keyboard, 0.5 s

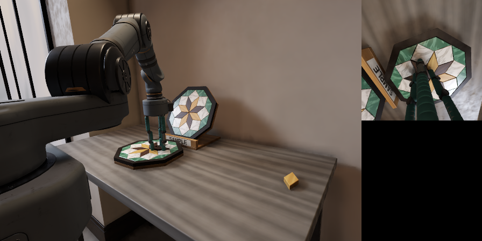R -110 276 808, 0 100 0, -25 0 -97, 41. Base. Camera 317, -1 21 98, 100 6 0

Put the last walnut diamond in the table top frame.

> z15
